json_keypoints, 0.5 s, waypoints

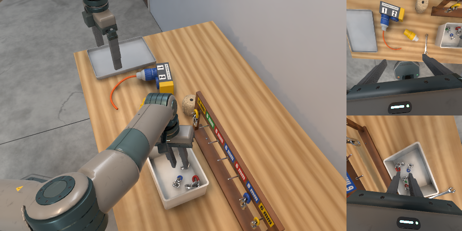R 658 -411 123, 12 -21 -97, -69 68 -23, 29. L 624 -29 319, 0 0 -100, 0 -100 0, 128. Camera 417 -736 900, 34 51 -79, 84 -55 0
{"right": {"points": [643.8, -385.9, 239.4, 675.1, -427.3, 128.4, 641.0, -393.8, 117.2]}, "left": {"points": [624.6, -29.0, 438.9, 624.4, -102.7, 318.8, 624.3, 45.3, 319.1]}}

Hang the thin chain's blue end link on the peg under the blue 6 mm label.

{"right": {"points": [644.7, -379.5, 237.2, 669.2, -413.6, 122.1, 640.1, -374.7, 114.9]}, "left": {"points": [624.4, -28.6, 439.0, 624.3, -102.6, 319.0, 624.1, 45.4, 319.0]}}
